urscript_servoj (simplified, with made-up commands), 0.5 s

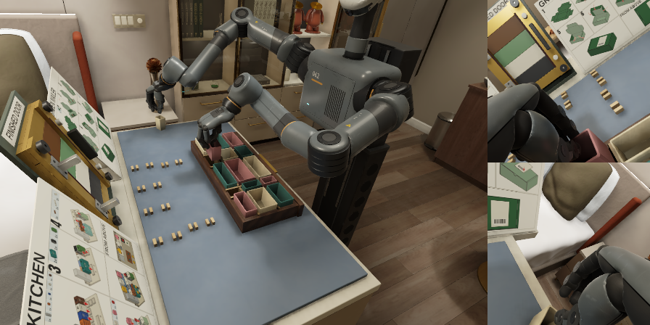R joints 100 84 -121 103 63 -66 112, 604 -462 100, 0 -2 -100, 45 -89 1, 15, tips 17 31 123, 25 63 124, 6 63 124, -13 40 66. L joints 72 33 -73 116 37 -93 96, 520 -82 131, 5 -4 -100, -100 -1 -5, 0, tips 17 -38 123, 24 -52 125, 6 -53 125, -14 -43 56. Torso joints 664. Base. Camera 826 705 632, -41 -72 -56, -89 45 7
right: servoj([1.7391, 1.4643, -2.1202, 1.8063, 1.0948, -1.1569, 1.9551])
right: rq_move(214)
right: set_thumb([0.017, 0.031, 0.123])
right: set_index([0.025, 0.063, 0.124])
right: set_middle([0.006, 0.063, 0.124])
right: set_ring([-0.013, 0.040, 0.066])
left: servoj([1.2578, 0.5679, -1.2700, 2.0238, 0.6511, -1.6227, 1.6699])
left: rq_move(255)
left: set_thumb([0.017, -0.038, 0.123])
left: set_index([0.024, -0.052, 0.125])
left: set_middle([0.006, -0.053, 0.125])
left: set_ring([-0.014, -0.043, 0.056])
set_torso([0.664])
set_base([0.000, 0.000, 0.0000])

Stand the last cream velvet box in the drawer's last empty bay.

right: servoj([1.7215, 1.4515, -2.1226, 1.7937, 1.0844, -1.1498, 1.9751])
right: set_index([0.025, 0.062, 0.124])
right: set_ring([-0.013, 0.040, 0.065])
left: servoj([1.2565, 0.5672, -1.2716, 2.0219, 0.6495, -1.6207, 1.6699])
left: set_thumb([0.019, -0.051, 0.118])
left: set_index([0.023, -0.044, 0.122])
left: set_middle([0.006, -0.048, 0.122])
set_base([0.000, 0.000, 0.0004])
